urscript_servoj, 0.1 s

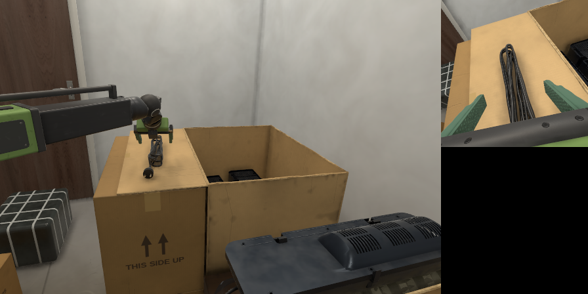R joints 55 220 36 -58 -54, 657 -644 252, 71 -15 -69, -20 -98 0, 110. Torso joints 669. Camera -406 -501 599, 87 -35 -33, -36 -93 4
servoj([0.9578, 0.220, 0.6221, -1.0114, -0.9371])
rq_move(0)
set_torso([0.669])

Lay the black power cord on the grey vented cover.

servoj([0.9597, 0.219, 0.6317, -1.0072, -0.9434])
set_torso([0.650])
